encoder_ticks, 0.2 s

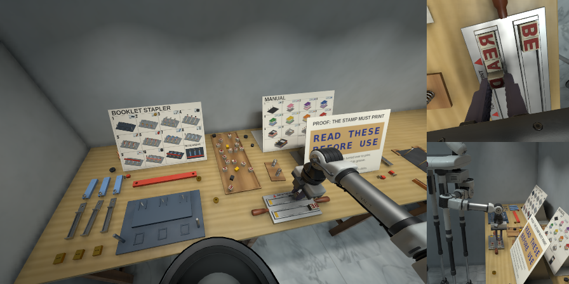R joints 99 94 -98 113 -89 81 90, 574 -307 850, 0 0 -100, -97 -25 0, 19. Torso joints 626. Base. Camera 252 7 1423, 72 6 -69, 8 -100 0
3171,3119,935,3337,1032,2971,3067,19,626,0,0,2048

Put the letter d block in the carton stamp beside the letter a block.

3170,3112,924,3332,1021,2963,3065,0,626,0,0,2048
